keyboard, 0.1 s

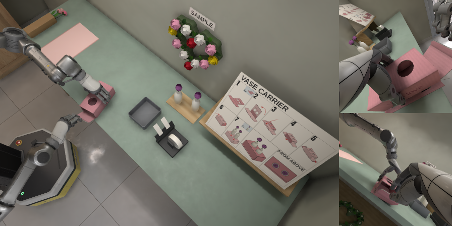R -475 1054 424, 33 72 61, 35 -70 63, 8, tips 17 38 134, 24 62 136, 7 63 135, -11 63 131. L -387 1085 572, 4 100 -3, -88 5 48, 88, tips 10 2 134, 25 -102 135, 7 -103 135, -11 -103 131. Base. Camera 1930, 0 91 40, 100 0 0

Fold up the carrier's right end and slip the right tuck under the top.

R> d1 f1 w1 x7 thumb 1 3 -1 index 0 -3 0 middle 0 -4 0 ring 0 -3 0 L> x15
